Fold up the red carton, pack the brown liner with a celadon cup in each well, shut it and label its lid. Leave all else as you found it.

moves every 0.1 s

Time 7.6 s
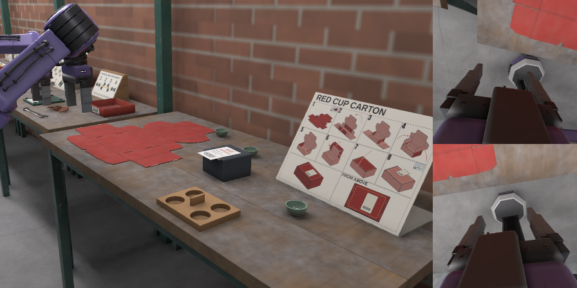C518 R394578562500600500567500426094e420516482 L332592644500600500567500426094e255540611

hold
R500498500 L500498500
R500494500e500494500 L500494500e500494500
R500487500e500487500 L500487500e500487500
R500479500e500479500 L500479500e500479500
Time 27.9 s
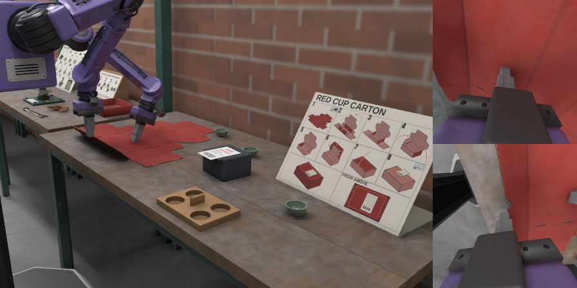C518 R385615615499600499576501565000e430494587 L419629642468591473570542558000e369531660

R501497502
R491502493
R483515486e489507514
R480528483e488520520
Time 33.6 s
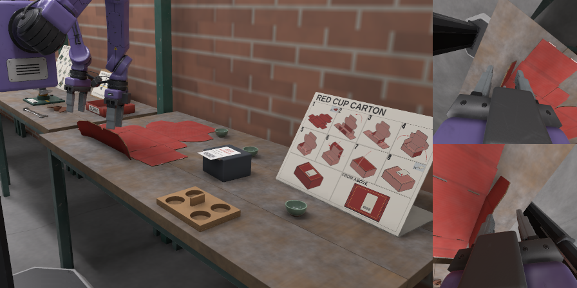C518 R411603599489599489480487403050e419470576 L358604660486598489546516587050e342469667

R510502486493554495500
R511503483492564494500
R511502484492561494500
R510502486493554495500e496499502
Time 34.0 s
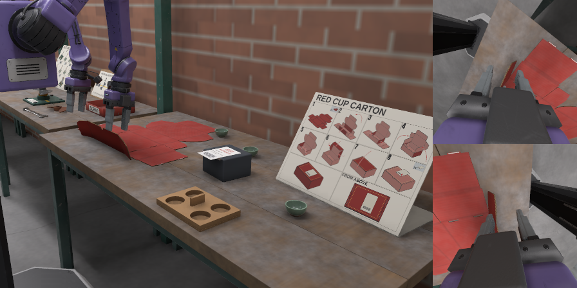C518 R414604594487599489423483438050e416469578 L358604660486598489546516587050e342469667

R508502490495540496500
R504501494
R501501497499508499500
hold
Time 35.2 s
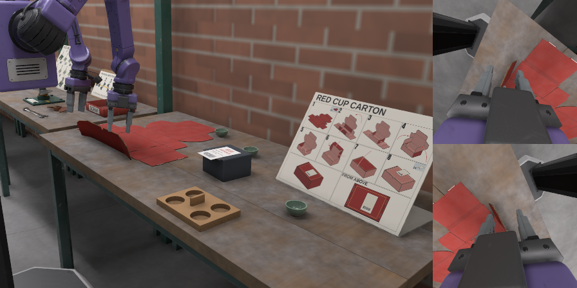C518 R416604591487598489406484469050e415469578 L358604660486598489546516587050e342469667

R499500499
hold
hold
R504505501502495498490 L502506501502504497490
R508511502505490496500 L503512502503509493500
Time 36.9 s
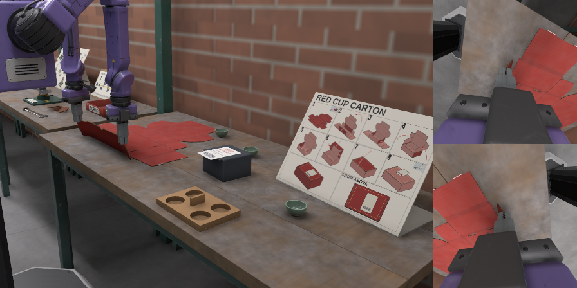C518 R420614592500600500413500450003e416476585 L360614661501600501562499579003e354476658

R525503522499464500500 L523503522500535501500
R529505528500453500500 L531504525500547501500
R526507532500445500500 L535507521500556501500e490513532
R519510534500440501500 L536509515500560501500e490518534
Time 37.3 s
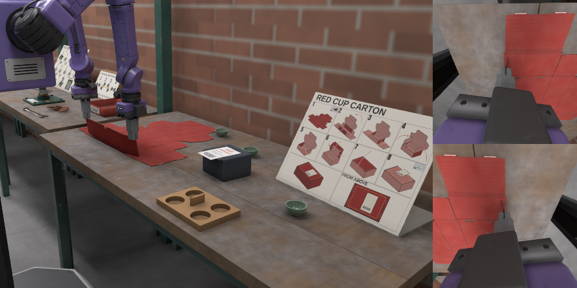C518 R428612599501600500447501415002e420476583 L368612668501600501591499541002e350476666

R510511535499438501500e523518495 L535510506499562501500e491521533
R502511534499437501500 L534510498498563501500e493524531
R494510532499437501500 L531509489499564501500e496525526
R489507533501437501500 L531507485499563499500
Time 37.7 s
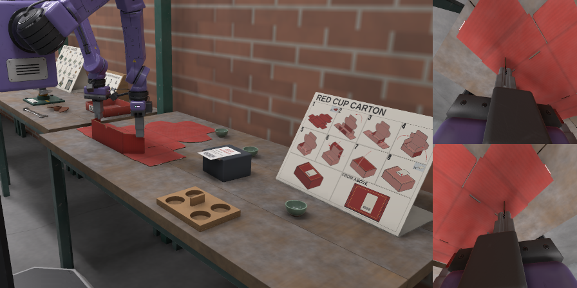C518 R431613611501600499517499401003e427481580 L380613669499600501595501469002e346482677

R485506532501437501500 L529506481499563499500
R482506530501438501500 L527506478499562499500
R477506526501438501500 L523506474499562499500e506520508
R473506522501438501500 L517506471499562499500e506520507
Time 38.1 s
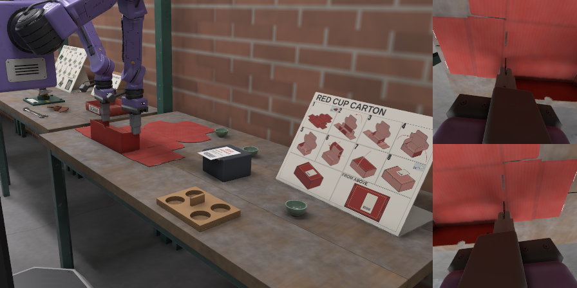C518 R426614619500600499573499432003e431486580 L387614663500600500558500418002e347489681

R470505516502437501500 L511505469499563499500e505520507
R467505510502438501500 L505505469499561499500e506516503
R469505504501441501500 L499505472499557499500e505513502
R472505499500449501500 L496505476499550499500e504510502
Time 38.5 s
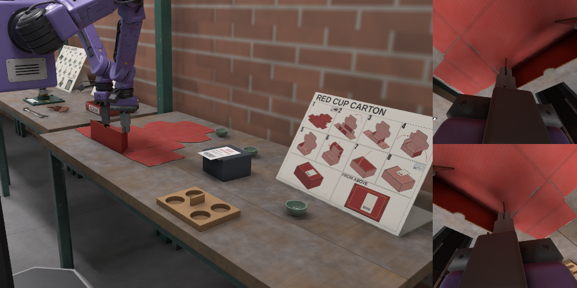C518 R414614624500600500600500506003e433490580 L390614651500600500480500402002e348494683

R480505498500462500500 L495505484500536499500e502508502
R489505498 L497505492500520499500
R503505501500505500500 L501505504500495500500
R515505504500528500500 L505505515500473500500
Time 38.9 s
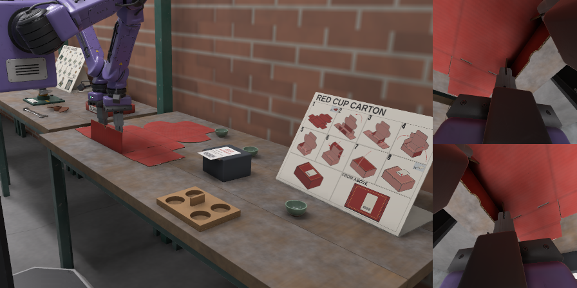C518 R409614623500600500592500538002e434491580 L389614646500600500450500413002e348495683

R526505504500548500500e498497501 L507505526500453500500e499495499
R533505501501560500500e498495499 L505505534501441499500e496493500
R537505494501567499500e496491499 L499505539501433499500
R537505488500568500528 L493505539500432500528
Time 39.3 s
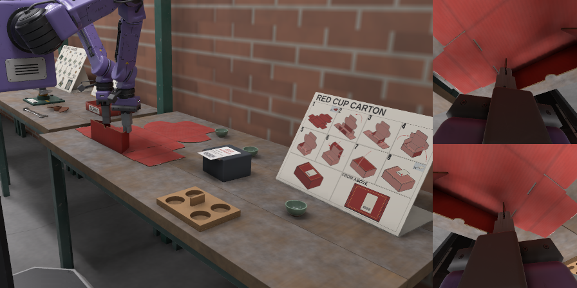C518 R418614623500600500597500475002e433489580 L390614655500600499511499401002e347493683

R532503485500560499500 L490503534501440500500
R525498486499547499500 L490497525501454500500
R515482489500529499500 L493477513501473500500
R511466493 L496462509e475475503
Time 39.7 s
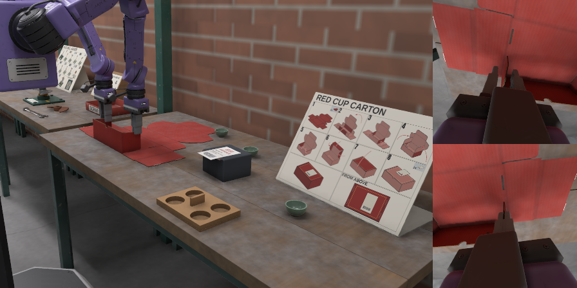C518 R427614619499600500569500427002e431484578 L387614664501600500563499422030e345487681

R522466498500503499500 L502465521e470486513
R539480502499499499495 L506481539500501501470e472503522
R555497505499499500470 L511498555e480518525
R563508507499499500500 L514508562e485525525
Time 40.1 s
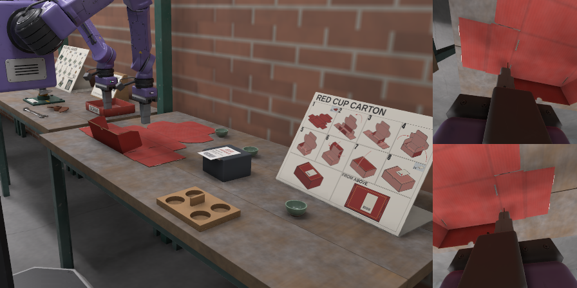C518 R438604618500600500564500423000e436482569 L388604675500600500567500426000e335485687

R565512506 L515512563500501500500e489528522
R562514505500499500500 L513514560e493531519
R555521505 L512522554
R547531507501499499500 L512531546501501500500
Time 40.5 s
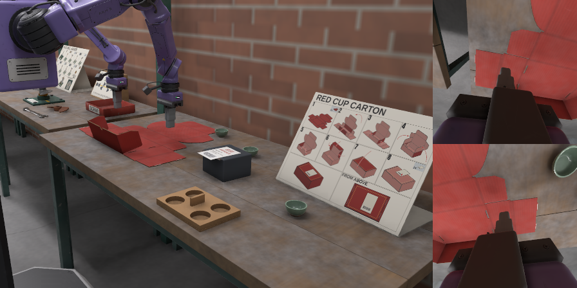C518 R459608621499600500565500424000e444493565 L393608696500600499567499426000e333495694

R534541508 L513541533
R522544509500499499500 L512544520
R511539508e503537511 L509539509
R505529506e501528508 L506529504501501499500
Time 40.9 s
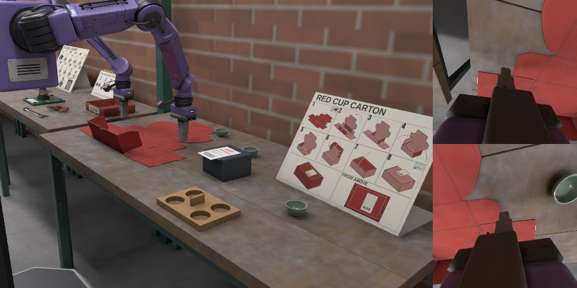C518 R469623623500600499566500425000e447508569 L397623706499600500566500425000e338509695

R501517503 L503517501
hold
L501502500
hold
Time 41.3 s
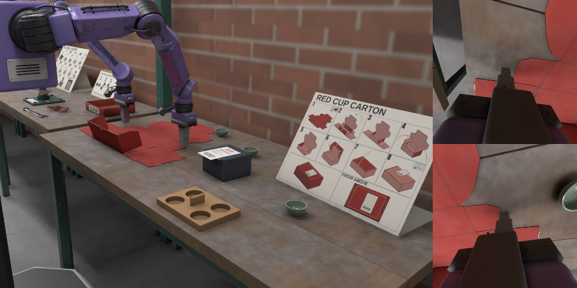C518 R469627624500600499566499425000e447512570 L398627706500600500566500425000e340512695

hold
hold
R500500500
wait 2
R498506495500501500500 L502506497500501500500
R496511491500502500500 L505511495500503500500
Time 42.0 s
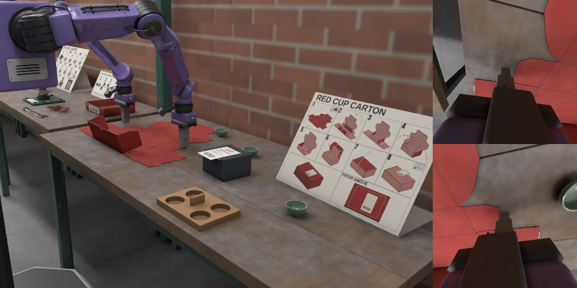C518 R469627624500600500566499425000e447512570 L398627706500600500565500424000e340512695

R495512491 L506512494
R496509497 L505508496
R496504502500501500500 L504504496
R496502504 L503502495
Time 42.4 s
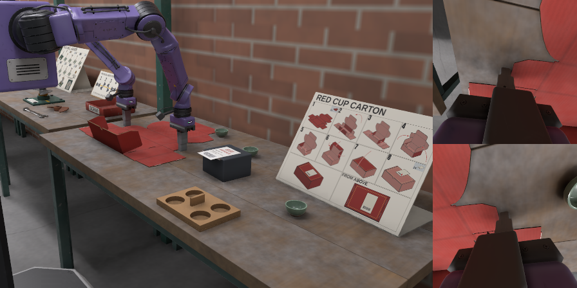C518 R468630622500600500564499423000e447513570 L400630704500600500563500423000e342515694

R495501505 L503501496
R497500504 L503500496
hold
R498499503 L502498498
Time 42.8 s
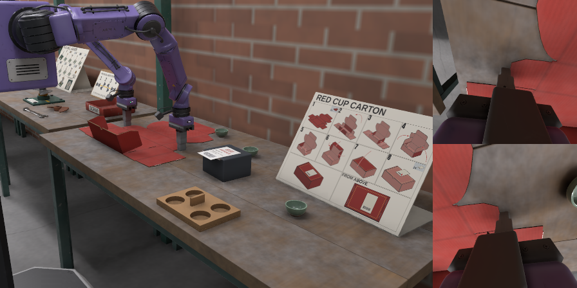C518 R467630623501600499564499423000e446513571 L401630703500600501564501423000e343515693

R498495503 L502495498
R498490503 L502490497e495495503
R496482504 L504483495
R494476506 L505477493
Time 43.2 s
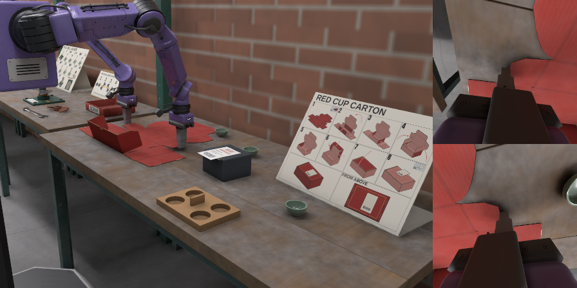C518 R467627623501600499564499423000e446510571 L401627703500600501564501423000e342514693

R492473509 L507473491
R490474511 L509474489
R488476514 L512476486
R487479515 L512479485
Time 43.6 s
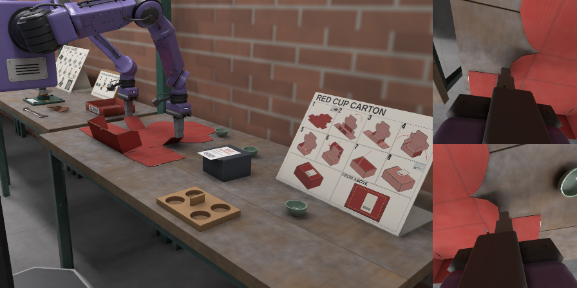C518 R464618626501600499564499423000e445504571 L404618700500600501564501423000e342507693

R489486514 L511486487
hold
R503507497e505508495 L497507504
R512521487e509516490 L489520514
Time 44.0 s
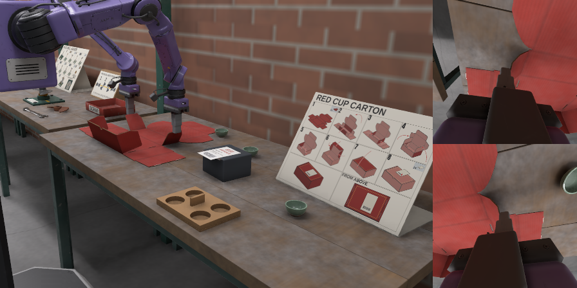C518 R463616628501600499564499423000e443501572 L405616698500600501564501423000e343505691

R517538481 L484538520499500500500
R515547483 L485547518
R507538491 L492539510
R500521500 L499521501
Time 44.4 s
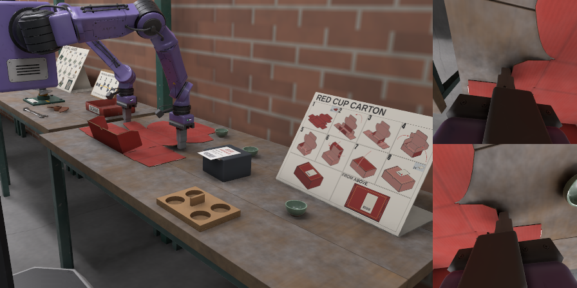C518 R467629623500600499564499423000e446511570 L401630704500600500564500423000e342514693

R496500504 L503500495e500502500
R495488505 L504488493
R494481506 L505481493
R492479509 L507478491
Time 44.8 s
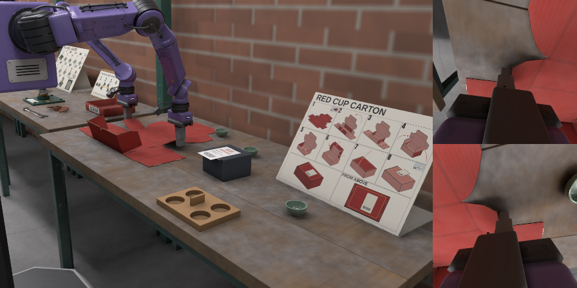C518 R466626625501600500564499423000e446510571 L402626701500600500564500423000e342513693

R490477512 L510476488
R487475515 L513475484
R484475519 L516475481
R482477522 L518477478
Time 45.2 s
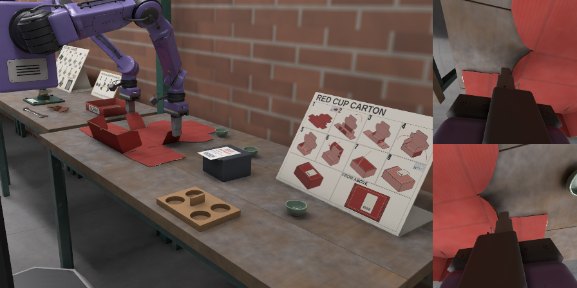C518 R461617630500600500564499423000e443504573 L407617696500600500564500423000e344507691

R479483524 L520483475
R478489527e491498514 L522490474e515498488
R477497527 L523497473e518504487
R478504527 L523503473e519508486
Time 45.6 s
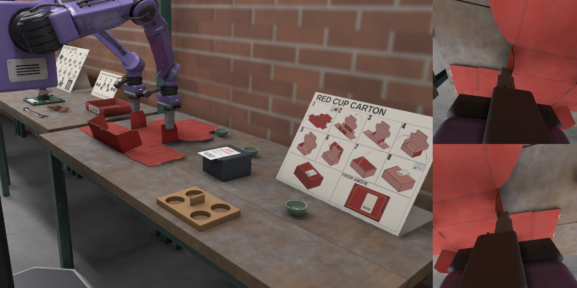C518 R454614639500600499564499423000e440502578 L414614687500600500564500423000e349505687

R479510526 L521510473e519511485
R480515524 L519515476
R482520521 L517520479
R484524518 L515524482
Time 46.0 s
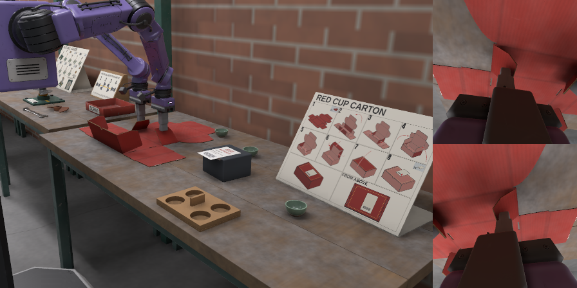C518 R447619647500600499564499423000e436507585 L421619679500600500564500423000e355510682

R489525513 L511525487
R492523509 L508523491
R496517505 L504517495
R498508502
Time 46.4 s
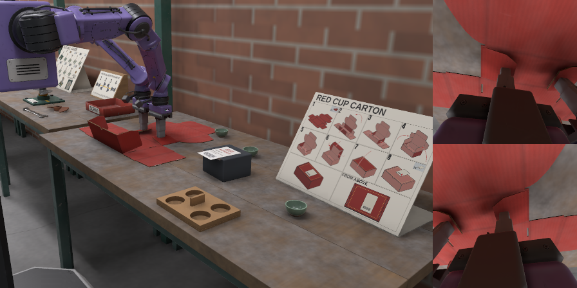C518 R444626650500600499564499423000e433514590 L423626676500600500564500423000e359517678

R502493498 L498493502
R505478493 L494478507
R512466485 L488466515e483472516
R518462478 L482462521
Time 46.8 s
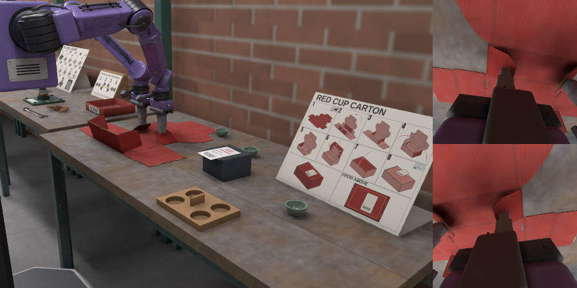C518 R447619647500600500564500423000e434509587 L421619679500600500564500423000e357512680

R525464470 L475463530
R529468463e519472463 L469467535
R527475456 L462475534
R522482451 L456483530
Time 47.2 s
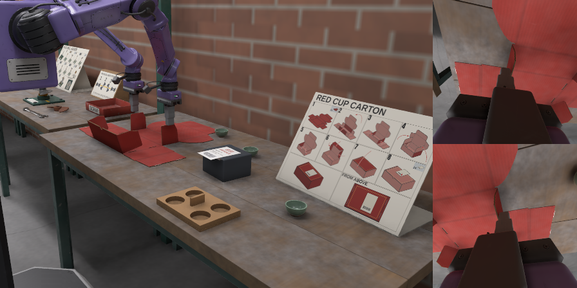C518 R456609635500600500564500423000e440498576 L410609690501600500564500423000e346502688

R516489446 L450489525e459481521
R513493443 L445494524
R509501440 L443501521
R506508440 L442508518
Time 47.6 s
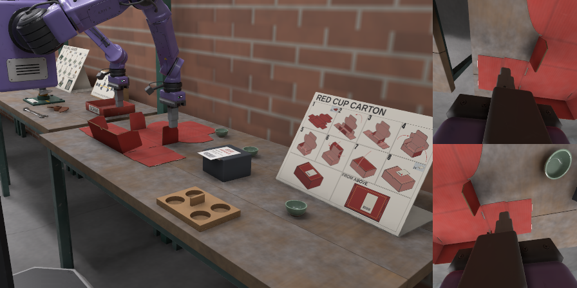C518 R460607615501600500564500423000e444491562 L392607698501600500564500423000e332495694

R504514440e508494464 L442514514e461495513
R503517440 L442516513e462499512
R502519441 L443519512e463502511
R501522445 L446522511
